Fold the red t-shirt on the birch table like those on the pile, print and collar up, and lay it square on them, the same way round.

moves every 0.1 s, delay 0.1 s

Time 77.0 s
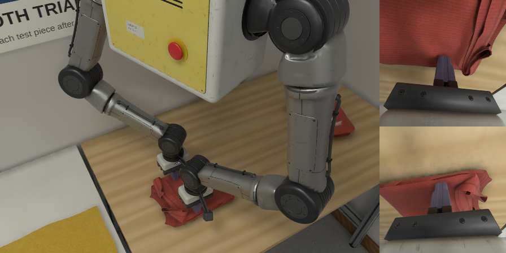C544 R505746408500600500414500450000e562661364 L487745439500600500413500450000e421657462

R492500496 L492500496
R492500496 L492500496
R492500495 L492500496
R492500495 L492500494
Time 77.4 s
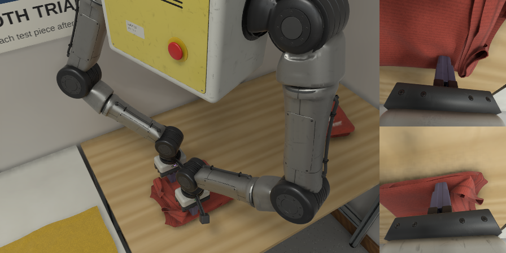C544 R503746406500600500414500450000e560661363 L484746438500600500413500450000e420656461

R491500495 L490501494
R491500495 L490501495
R491500494 L490501495
R490500494 L491500494
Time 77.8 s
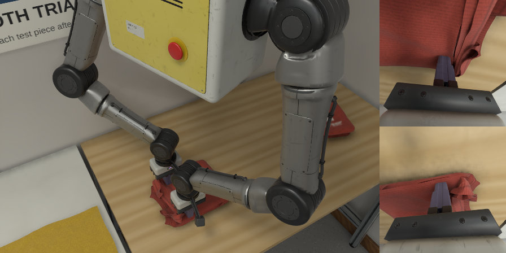C544 R499746404500600500414500450000e557661362 L481747436500600500413500450000e418655460

R490501495 L490500494
R490501495 L490500495
R490501495 L490501495
R491500494 L491501495
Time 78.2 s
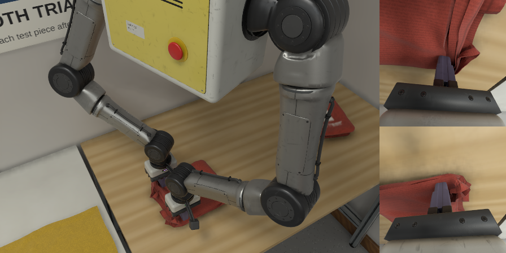C544 R495747402500600500414500450000e554661362 L477747434500600500413500450000e415654459

R491500495 L491501494
R491501495 L491501495
R492501496e496501502 L492501495
R492502496 L492501496
